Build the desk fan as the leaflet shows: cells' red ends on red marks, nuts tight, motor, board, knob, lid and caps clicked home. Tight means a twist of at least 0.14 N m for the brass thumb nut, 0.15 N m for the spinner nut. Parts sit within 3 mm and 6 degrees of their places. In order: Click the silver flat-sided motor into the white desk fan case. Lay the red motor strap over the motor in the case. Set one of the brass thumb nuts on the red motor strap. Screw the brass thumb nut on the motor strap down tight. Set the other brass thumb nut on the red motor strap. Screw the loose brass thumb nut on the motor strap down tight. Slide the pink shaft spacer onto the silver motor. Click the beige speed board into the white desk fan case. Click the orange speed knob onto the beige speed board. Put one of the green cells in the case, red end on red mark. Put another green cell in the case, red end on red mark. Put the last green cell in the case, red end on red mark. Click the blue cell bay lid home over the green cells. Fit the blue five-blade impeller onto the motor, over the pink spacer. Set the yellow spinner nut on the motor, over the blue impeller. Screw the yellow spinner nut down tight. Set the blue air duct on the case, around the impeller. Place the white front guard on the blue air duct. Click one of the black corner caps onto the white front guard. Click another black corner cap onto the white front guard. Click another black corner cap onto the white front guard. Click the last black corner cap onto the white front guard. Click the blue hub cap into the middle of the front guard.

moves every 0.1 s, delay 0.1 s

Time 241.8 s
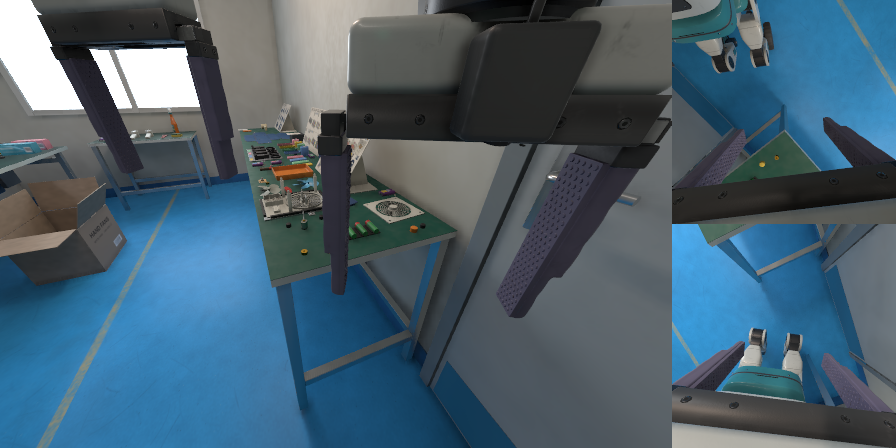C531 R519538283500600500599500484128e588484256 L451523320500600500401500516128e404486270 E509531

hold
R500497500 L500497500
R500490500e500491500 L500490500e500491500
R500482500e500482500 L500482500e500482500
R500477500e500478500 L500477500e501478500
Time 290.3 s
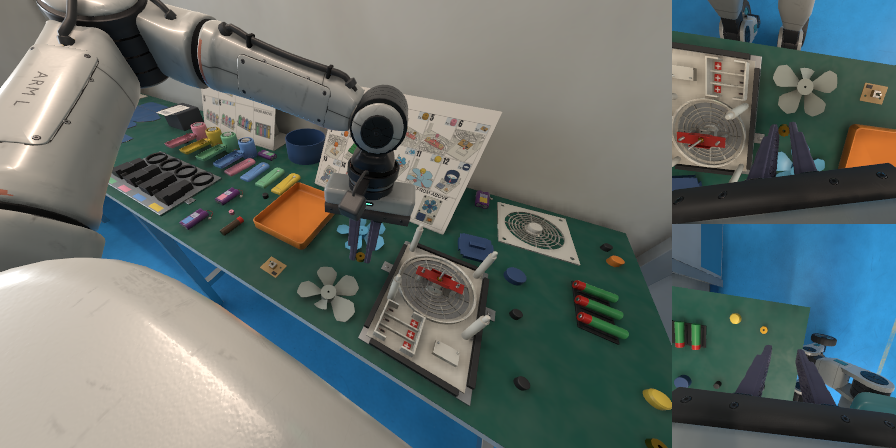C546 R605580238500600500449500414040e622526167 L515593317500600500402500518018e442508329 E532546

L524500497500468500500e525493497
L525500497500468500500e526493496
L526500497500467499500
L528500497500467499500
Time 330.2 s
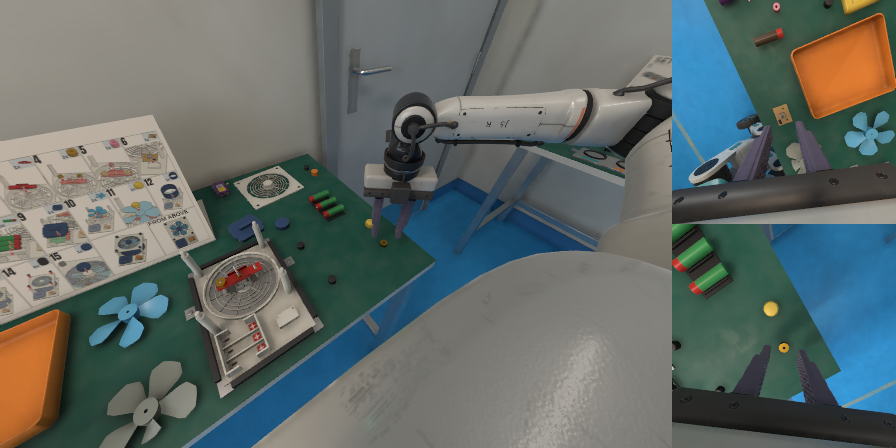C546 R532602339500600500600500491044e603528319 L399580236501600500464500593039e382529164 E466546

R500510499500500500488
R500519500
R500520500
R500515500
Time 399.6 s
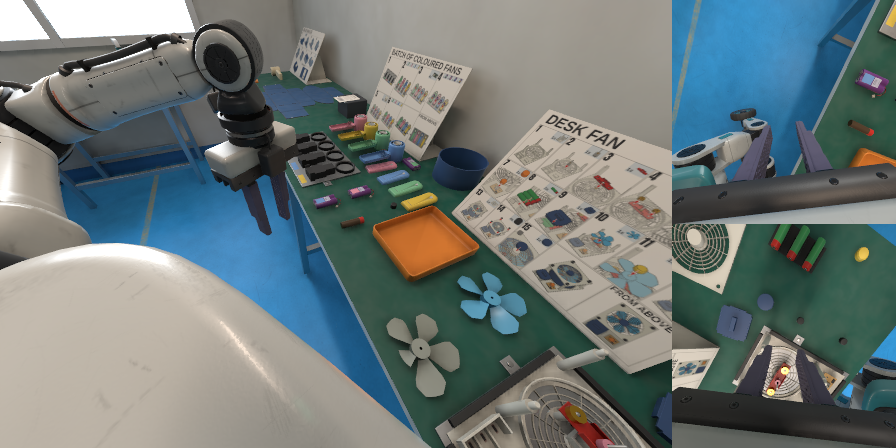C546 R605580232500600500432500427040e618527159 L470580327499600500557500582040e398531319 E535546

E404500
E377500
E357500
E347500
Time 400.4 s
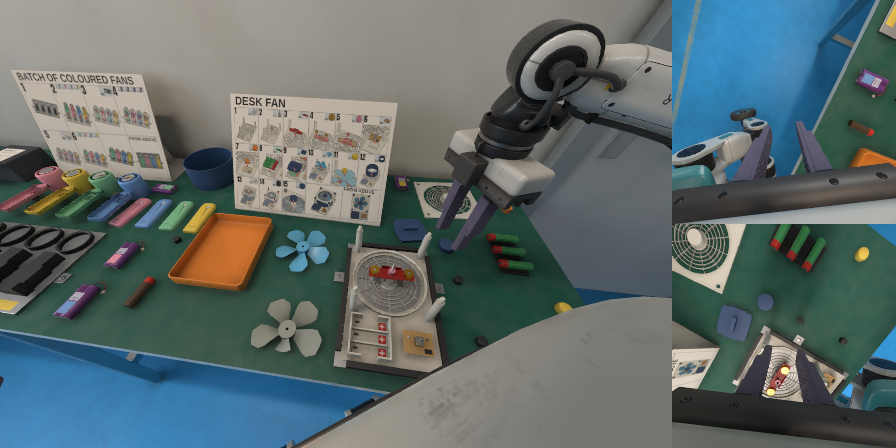C546 R548580322500600500532500405040e619527299 L401580248500600499455500589040e374531181 E473546

E441500
hold
hold
hold
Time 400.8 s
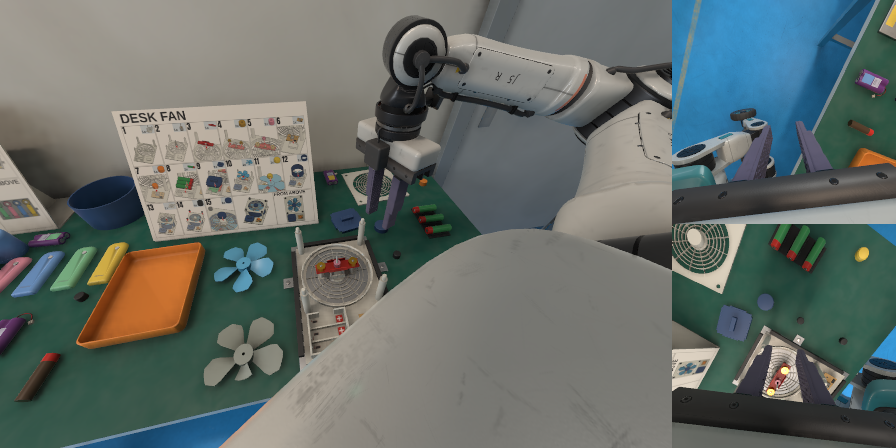C546 R523580331500600500555500417040e597527327 L399580222500600499433500574040e391531150 E458546

hold
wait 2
R508503512500498500510
R517506526500495500500
R525508537500492500500
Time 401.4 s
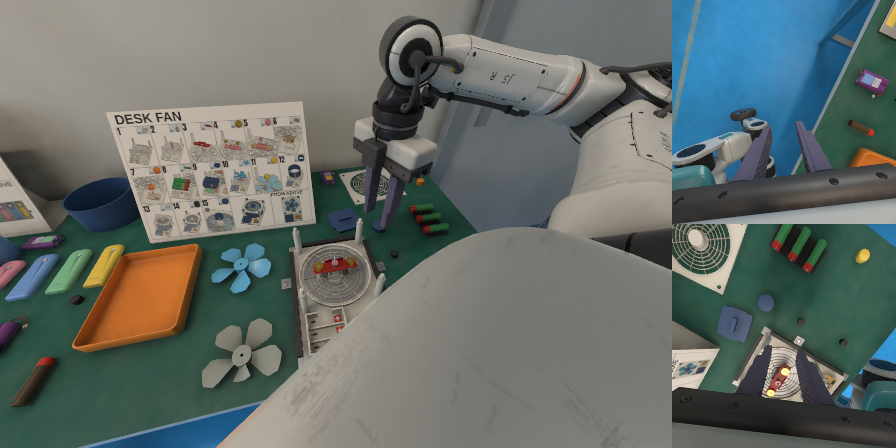C546 R524580333500600500557500418040e597528327 L400581221500600499433500574040e392531149 E458546

R529510544500489500500
R532511548500487500500
R533511549501486499500
R533511550501485499500
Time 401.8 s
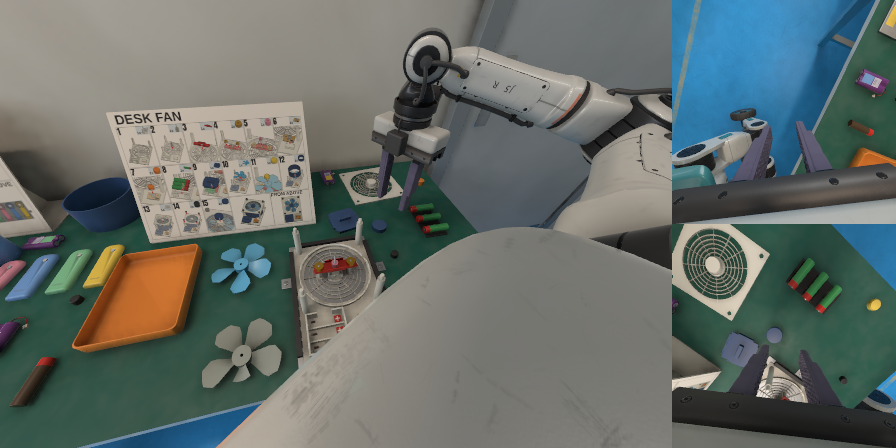C546 R536585351499600499569500428050e603535323 L400580221500600499433500574040e392531149 E458546

R533510551501484500500
R533510551502484500500
R533511550502484499500
R533511550501484499500
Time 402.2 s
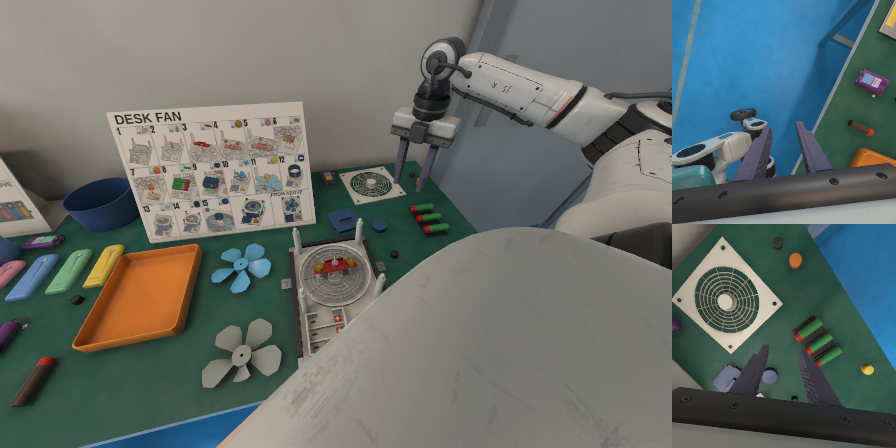C546 R550589373499600499584500446050e604535322 L400580221500600499433500574040e392531149 E458546

R532512550501485500500
R531514549502487500500e482490514
R528516545502489499500e478489515
R520517533502493499500
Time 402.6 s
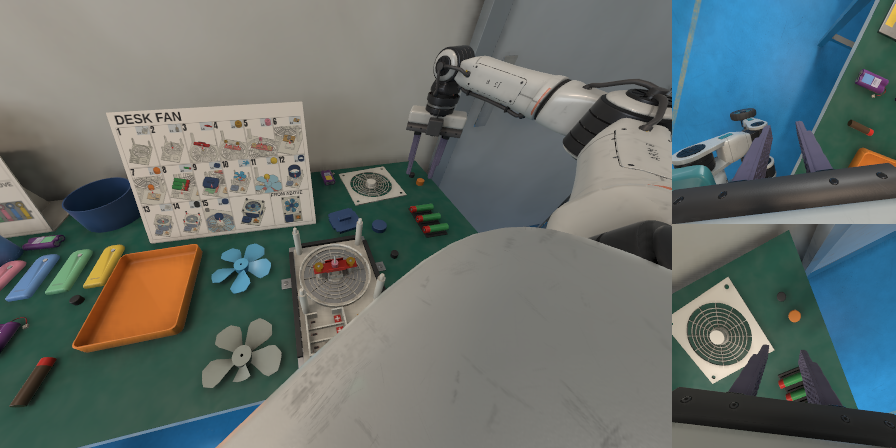C546 R565595394499600498594500465050e597533328 L399581221500600499433500574040e392531149 E458546

R512518521502496499500
R505512510
R501504504
hold
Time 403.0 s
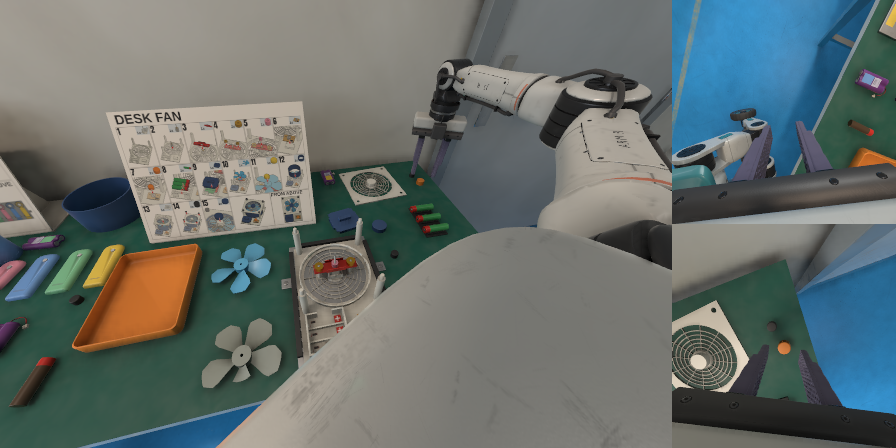C546 R571602404500600499596500472050e591531332 L400580221500600499433500574040e392531149 E458546

hold
R500510500500500500488
R500519499
R500521499
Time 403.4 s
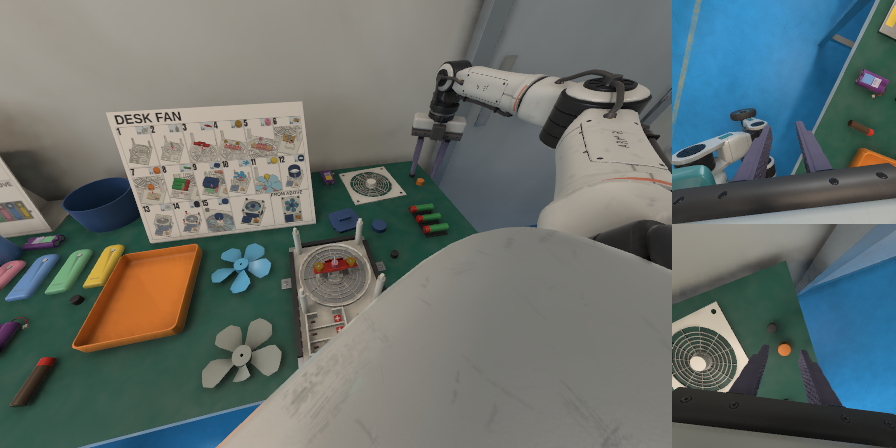C546 R571603404500600500596500472050e591532332 L400580221500600499433500574040e392531149 E458546

R500516500
R500509500
hold
hold
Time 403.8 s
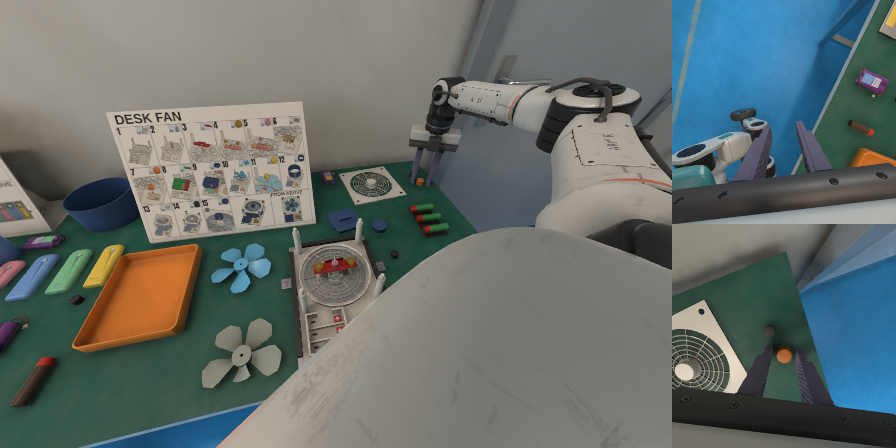C546 R571611404500600500596500473038e590533332 L400580221500600499433500574040e392531149 E458546

R500499500500500500462
hold
hold
hold
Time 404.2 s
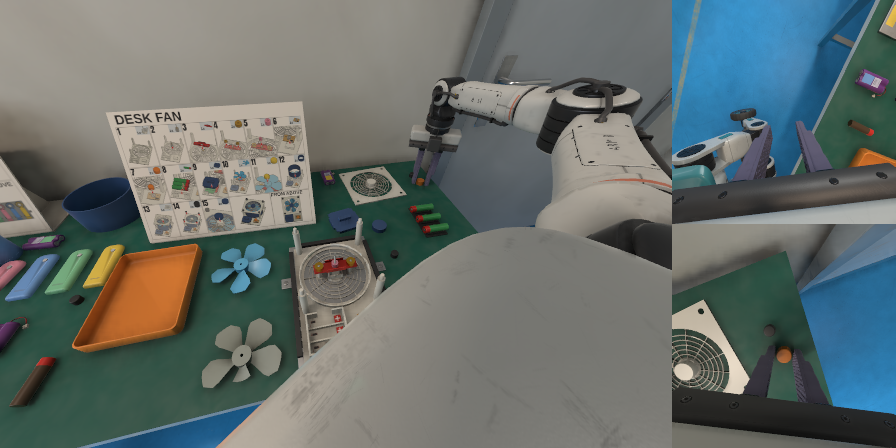C546 R571610404500600500596500472023e590533332 L400580221500600499433500574040e392531149 E458546

hold
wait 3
R500486500
R499470498
R495456493
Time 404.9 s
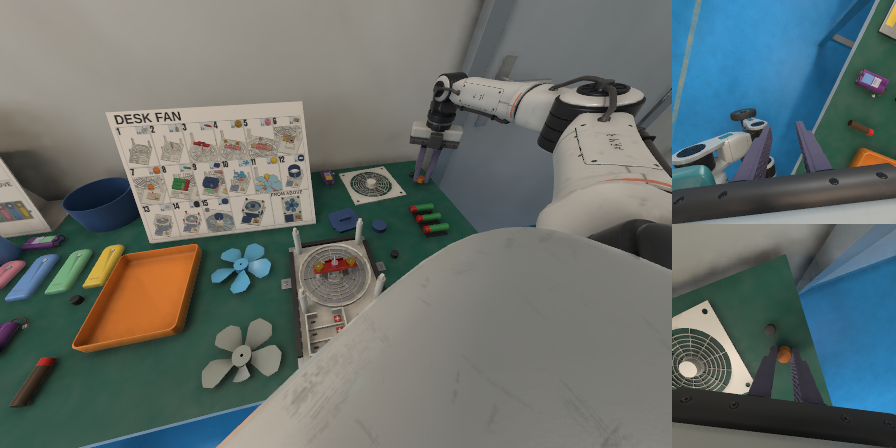C546 R571606404500600500596500473022e591533332 L400580221500600499433501574040e392531149 E458546

R491449487
R485451477
R478459467
R473472458
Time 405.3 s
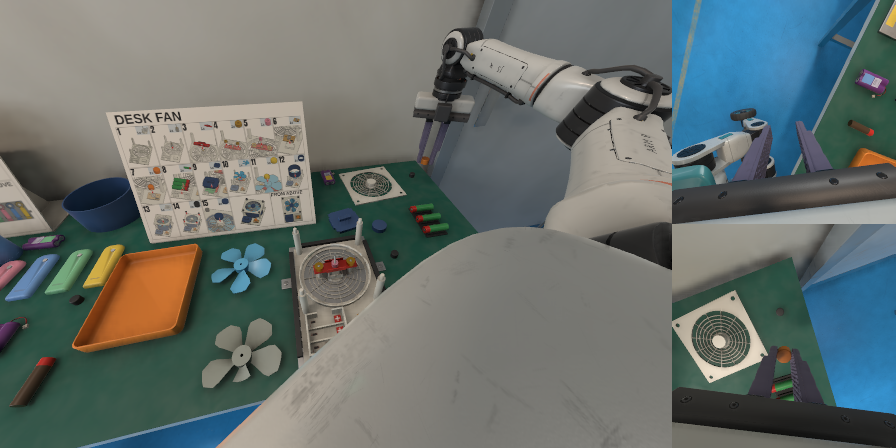C546 R566585396500600501596500472022e595530329 L400580221500600499433501574040e392531149 E458546

R469484452
R467494449
R466499448
R466500448
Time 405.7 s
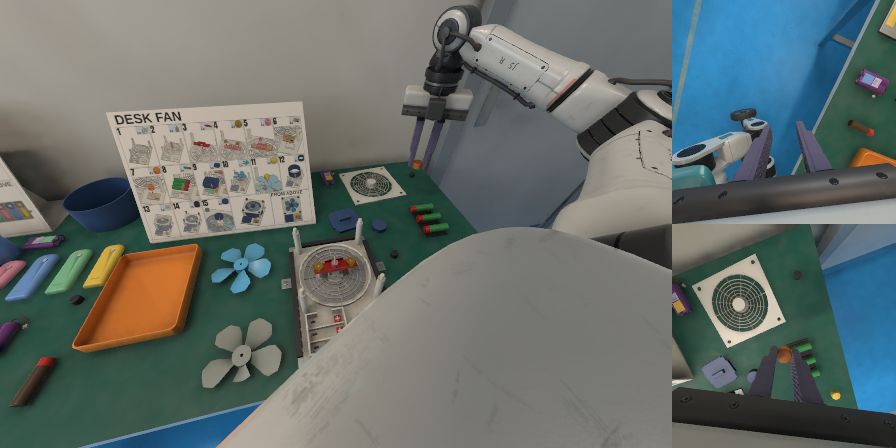C546 R553579376501600501596500472022e601533324 L400580221500600499433501574040e392531149 E458546

R465501448
R465501448
R466501448
R466501448
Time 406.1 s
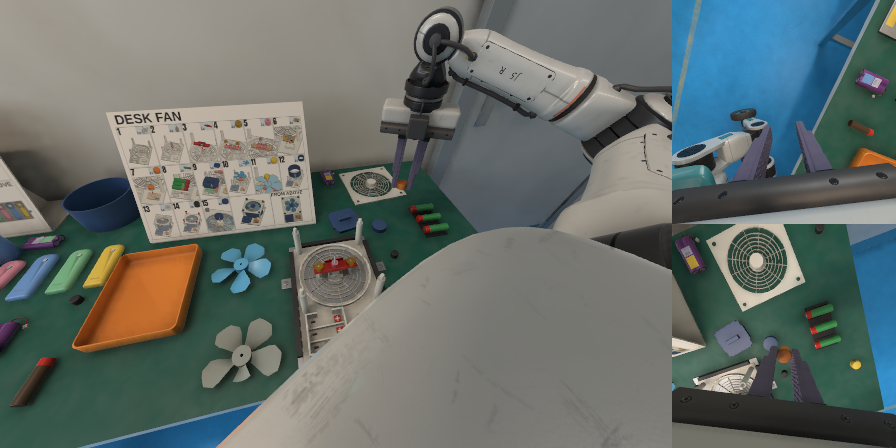C546 R538579354501600501596500472022e603534323 L400580221500600499433501574040e392531149 E458546

R466501449e488487508
R470501454e488483509
R476501462
R486502477
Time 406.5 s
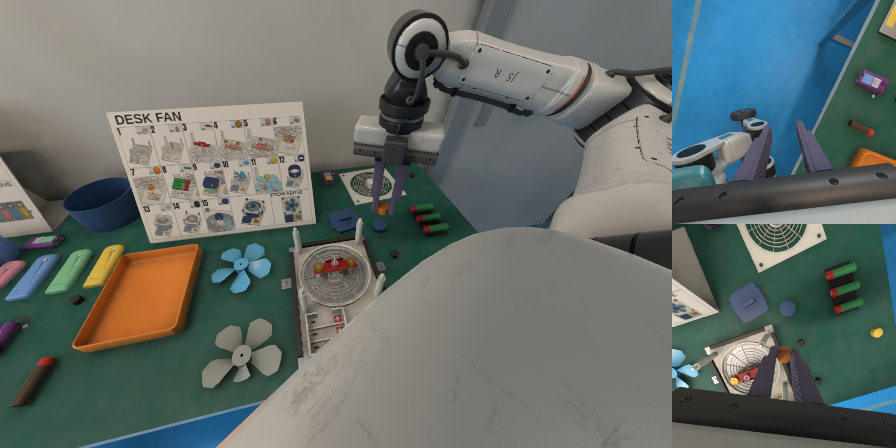C546 R525579334501600501596500473022e598529327 L400581221500600499433500574040e392531149 E458546

hold
hold
hold
B498500495
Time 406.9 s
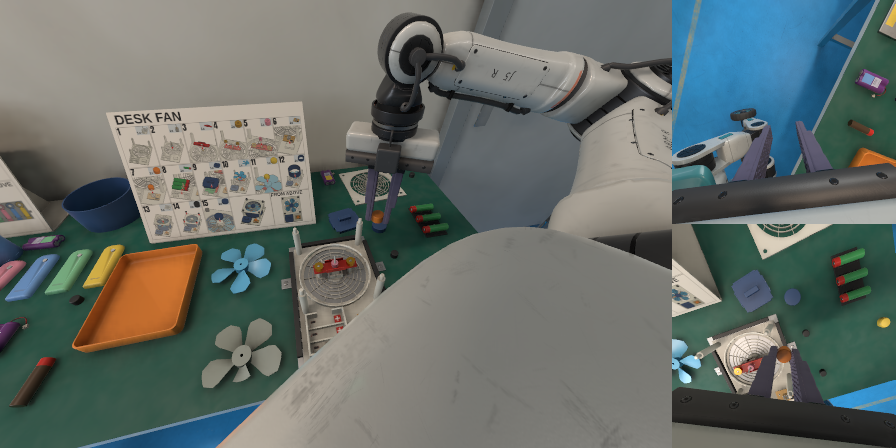C546 R522579330500600500596500473022e596527328 L400581221500600499433500574040e392531149 E458546

B494500482
B488500464
R502500499 L501499501 B483501449
B480501442
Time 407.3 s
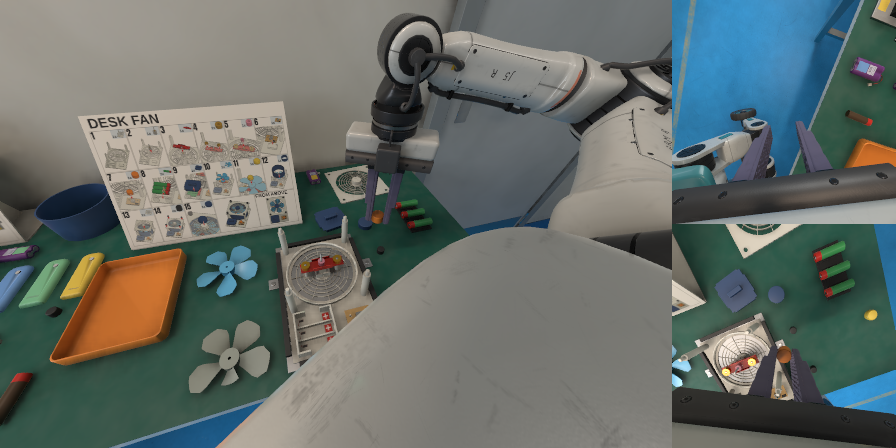C546 R522579330500600499596499472022e593527330 L400581221500600499433501574040e393531147 E458546

B480501442
B483501449
B488501463
B494500482
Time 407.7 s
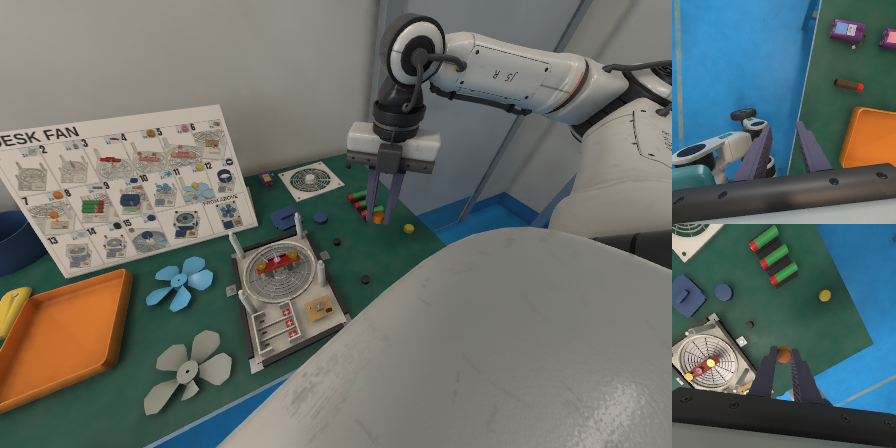C546 R522579330500600500596500473022e594527330 L399580221500600499433501574040e392531148 E458546

L499501500
R498500501 L499501499
hold
hold
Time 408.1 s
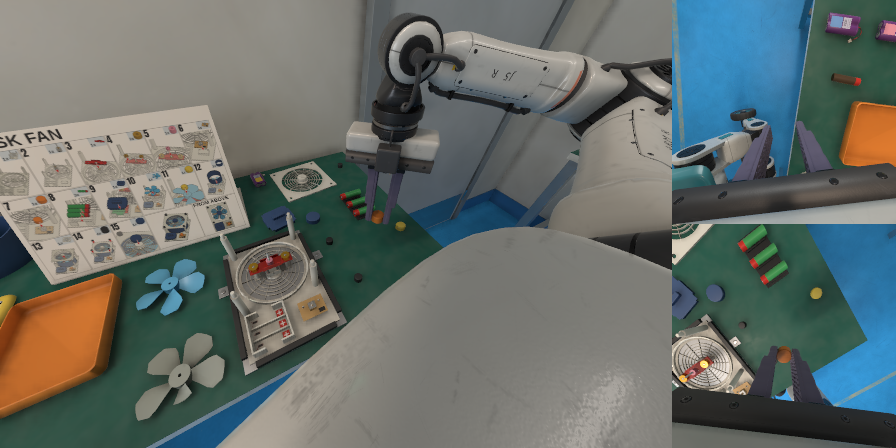C546 R522579330500600500596500473022e596527328 L399581221500600499433501574040e392531149 E458546

hold
R494496494
R486492486
R476496475
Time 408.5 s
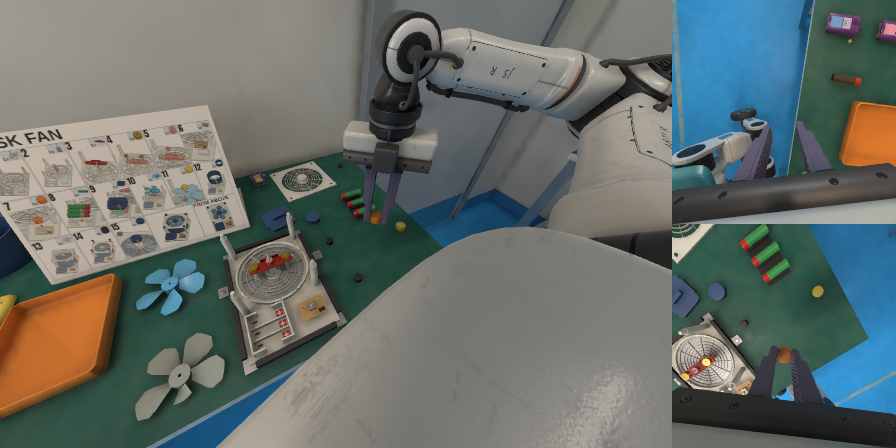C546 R520578328500600500596500472022e595526329 L399581221500600499433500574040e392531149 E458546

R468503466
R464507462e459473514
R463510460e453473512
R463514460e449477510
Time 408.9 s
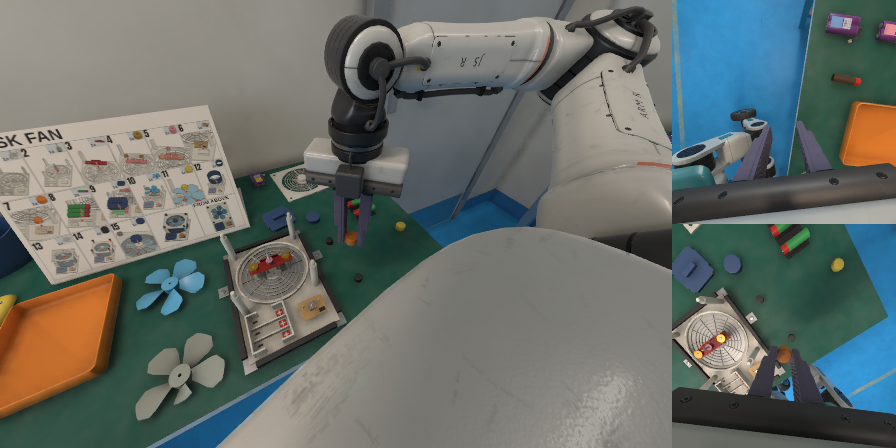C546 R506579314501600500596499472022e580516335 L399581221500600499433500574040e392531149 E458546

R464519462
R470527469
R477533476
R486533486
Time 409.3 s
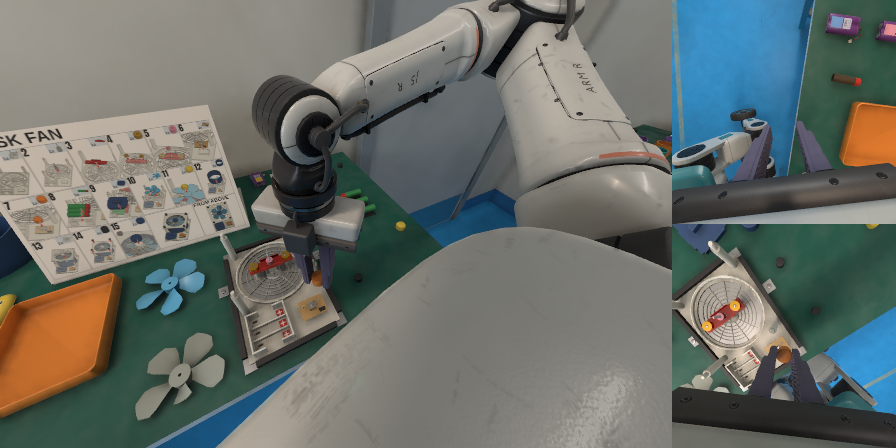C546 R493589299501600500596499473022e557508338 L399580221500600499433500574040e392531149 E458546

R494527494
R499515499e496503501
R500505500e500499500
hold
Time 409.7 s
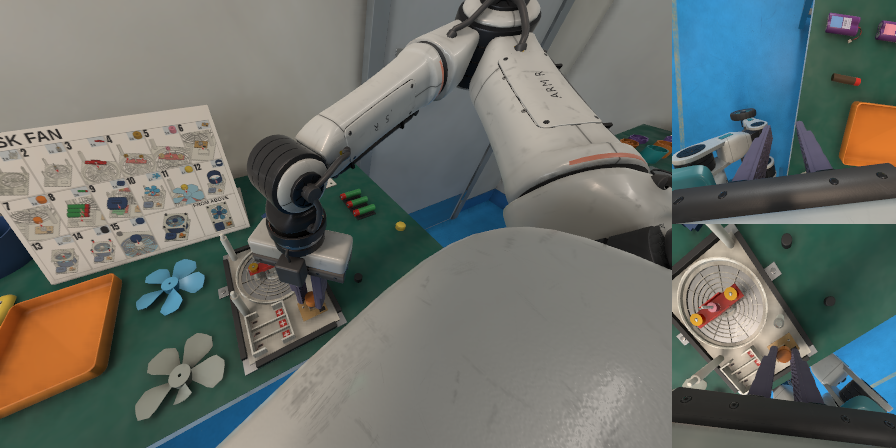C546 R490599296500600500596500472022e548511340 L399580221500600499433500574040e392531149 E458546

hold
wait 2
R500501500
R500502500
R501503500
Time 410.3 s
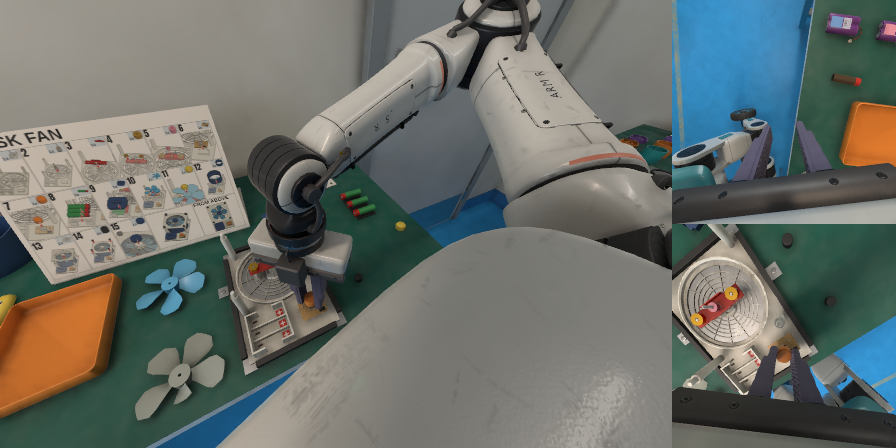C546 R490599296500600500596500472022e548511340 L399580221500600499433500574040e392531149 E458546

R501504500
R500506500
R500506500
R500506500
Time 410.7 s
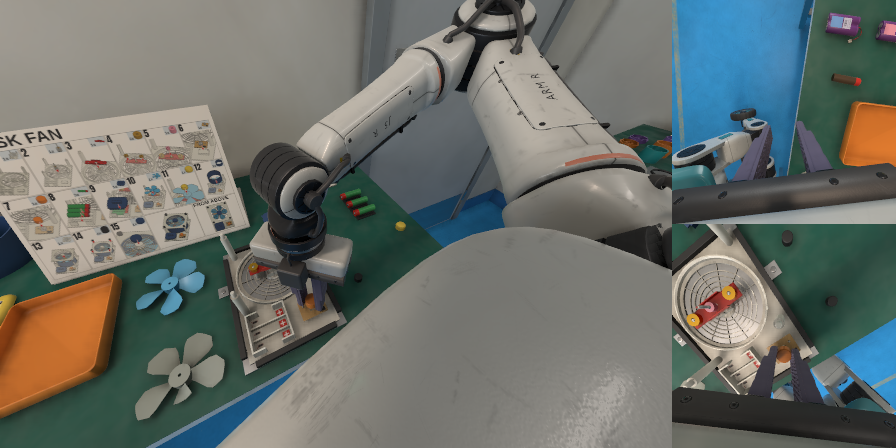C546 R490601296500600500596500473022e548512340 L399580221500600499433500574040e392531149 E458546

R500506500
R500504500
R500500500
hold
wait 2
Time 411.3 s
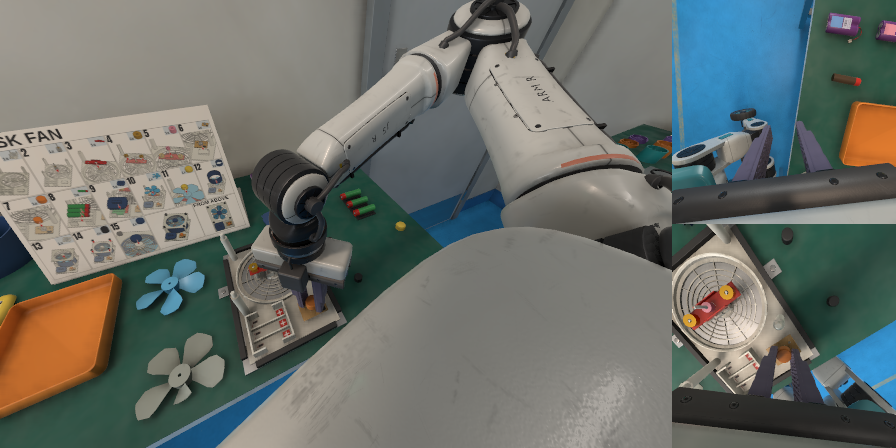C546 R490602296500600500596500473022e547513340 L399580221500600499433500574040e392531149 E458546

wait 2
R499502500
R499504500
R500505500
R500507500
R500509500
R500510500500500500500
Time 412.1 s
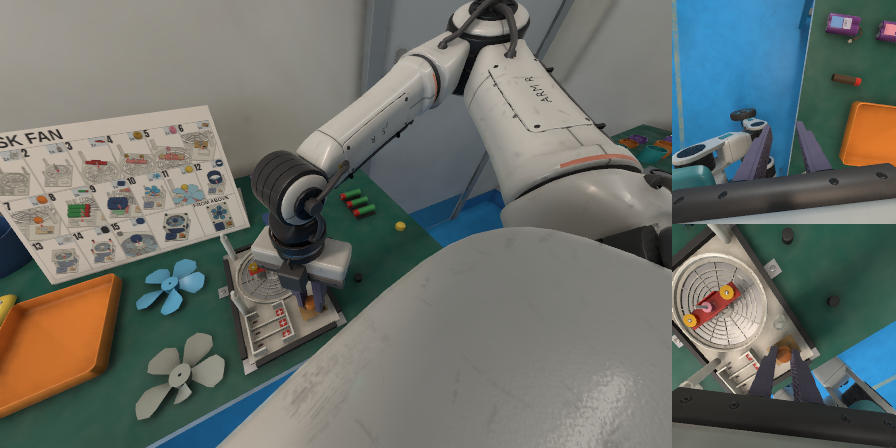C546 R490603296500600500596500472022e547513341 L399581221500600499433500574040e392531149 E458546

hold
hold
R500505500
R500502500500500500511
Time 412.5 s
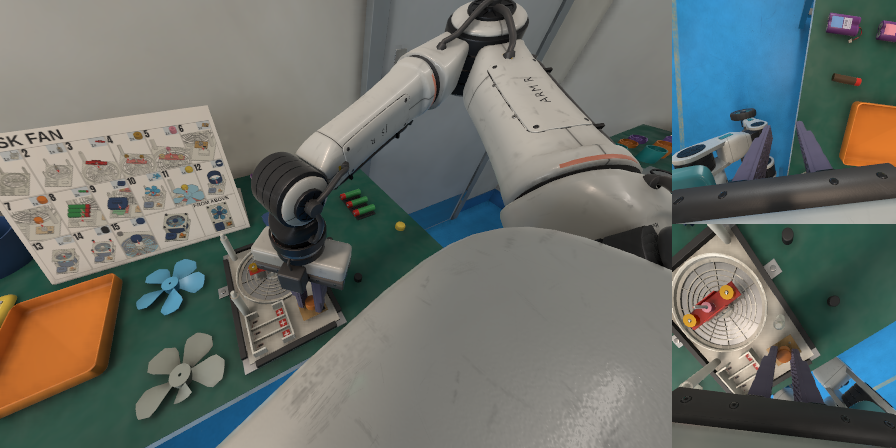C546 R490603297500600500596500472022e546513341 L399581221500600499433500574040e392531149 E458546

R500501500
hold
hold
R500498500500500500511
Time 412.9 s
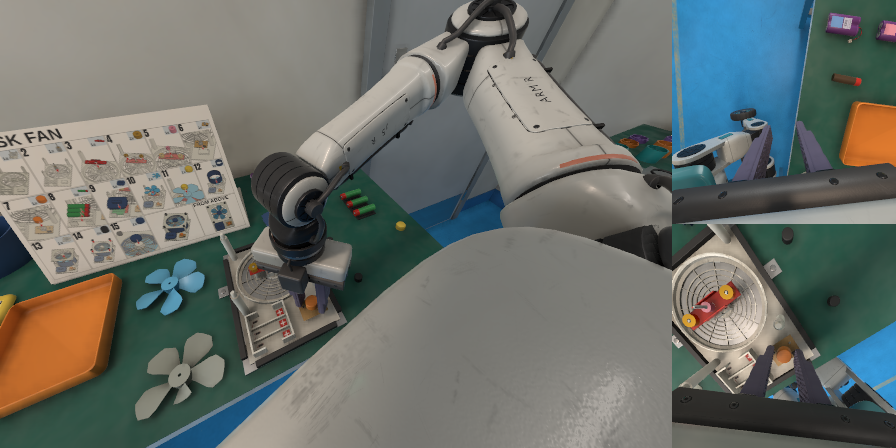C546 R490603296500600500596500472033e546513340 L399580221500600499433500574040e392531149 E458546

R500486500500504500500
R501472502500509501500
R503466507500519500500
R505466511500529500500e521484493
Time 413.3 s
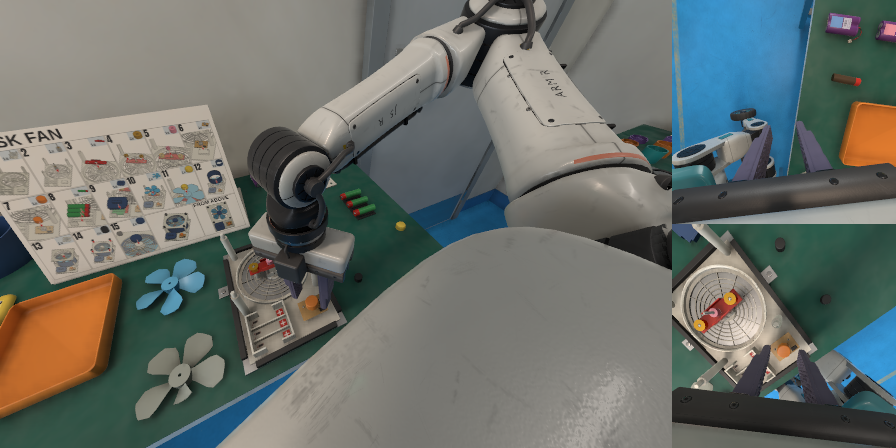C546 R490595297499600500593501463044e549511340 L399580221500600499433500574040e392531149 E458546

R506471516500533500500e524487493
R508477520500533500500e525493495
R510483522500533499500e525498497
R511488523500533499500e523500496
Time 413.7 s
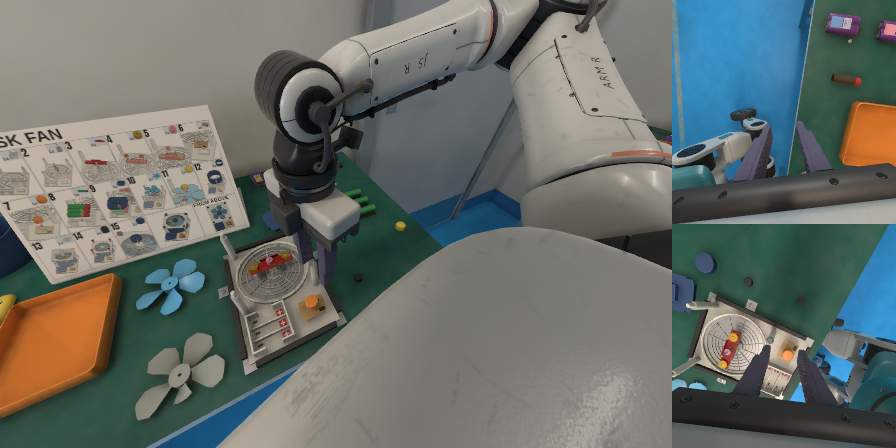C546 R494583304499600500564501423044e560506337 L399580221500600499433500574040e392531149 E458546

R510492524500533500500e521502496
R510494524500533500500
R510496524500533500500
R510498523501533499500
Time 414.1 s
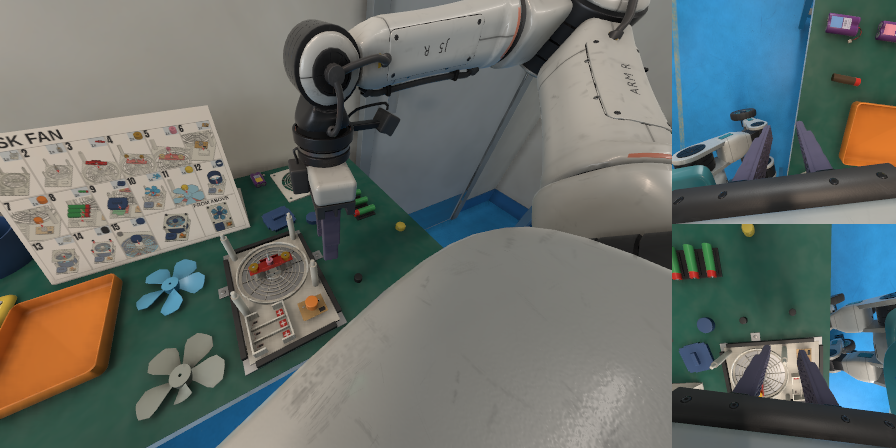C546 R498579315500600500518500402044e570507335 L399581221500600499433500574040e392531149 E458546

R510499523501533499500
R510499523500533500500e514504496
R510500522500533500500e513504496
R510500522501533500500e512504496
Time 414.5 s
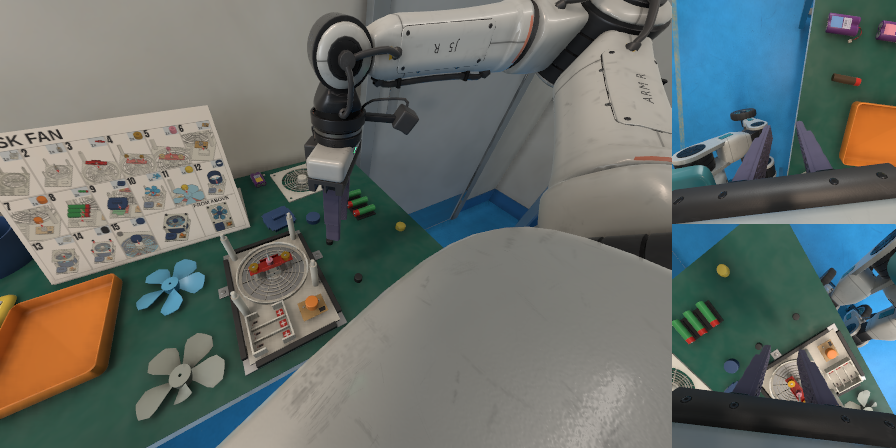C546 R503579325500600499468499405044e577510334 L399581221500600499433500574040e392531149 E458546

R509500522501533499500
R509500522500533499500
R510501522500533500500
R510500522501533500500
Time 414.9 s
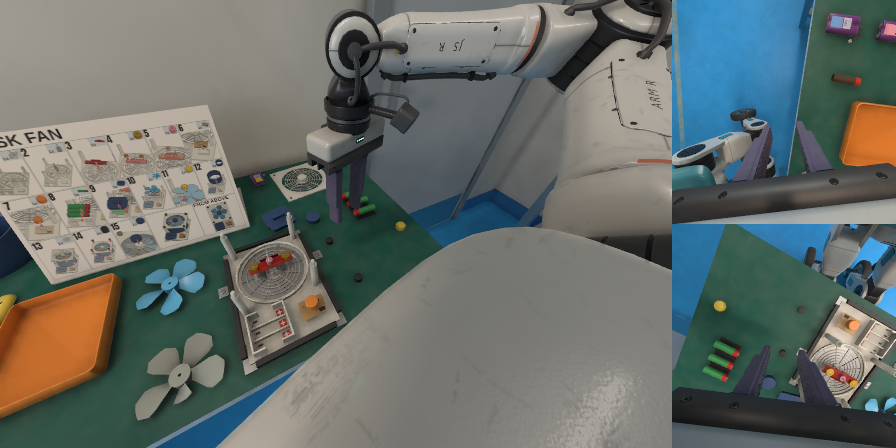C546 R507579335500600499426500433044e581512333 L399580221500600499433500574040e392531149 E458546

R510500522501533499500
R509500522500533499500
R509501522500533500500
R510502523501533500500
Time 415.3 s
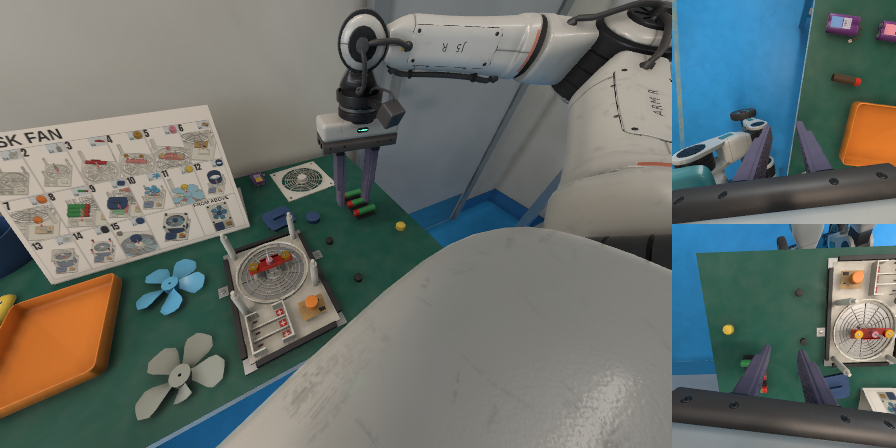C546 R511579344500600499402500478044e584515332 L399580221500600499433500574040e392531149 E458546

R510503523501533500500
R510504524500533500500
R511507524500533500500
R511510524500533499500
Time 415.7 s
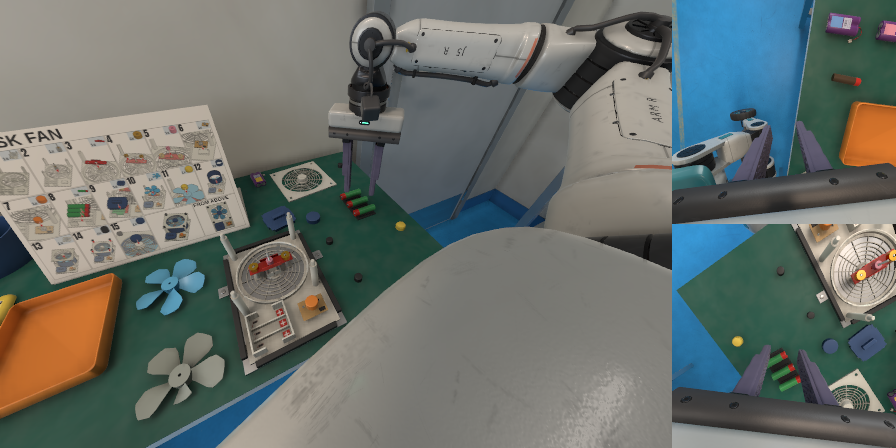C546 R516580355500600499404500529044e587517332 L399580221500600499433500574040e392531149 E458546

R510513523501533499500e501510502
R509518522501533500500e501511502
R508525519501533500500
R506530515500532500500
